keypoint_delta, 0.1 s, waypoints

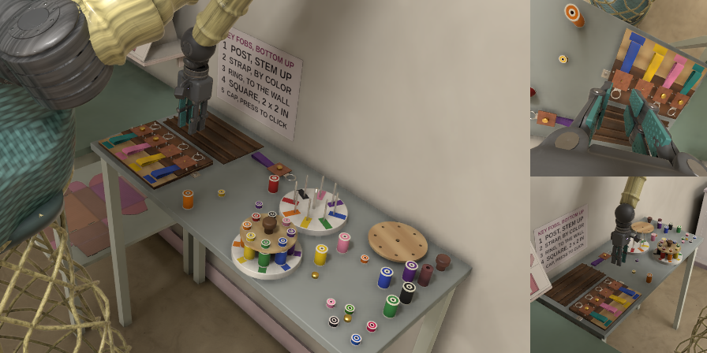R -144 747 1309, -8 99 7, -73 -11 67, 31. Base. Camera 905, 4 57 82, 100 -7 0

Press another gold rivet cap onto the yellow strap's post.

R592501385501500498501501498 B500500500
